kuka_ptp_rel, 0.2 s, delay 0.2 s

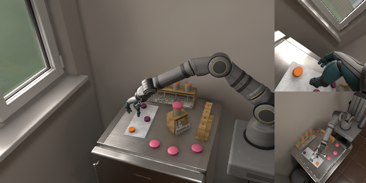R joints 9 46 21 75 -50 35 55, 656 28 103, -1 0 -100, 96 -29 -1, 46, tips 13 10 105, 18 68 105, 3 69 106. Torso joints 574. Base. Camera 177 933 906, 37 -75 -55, -92 -39 -8

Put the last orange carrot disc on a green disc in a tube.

PTP_REL {A1 -0.62, A2 0.99, A3 -0.57, A4 -0.42, A5 -0.30, A6 -0.66, A7 0.43}
GRIP(46.2)
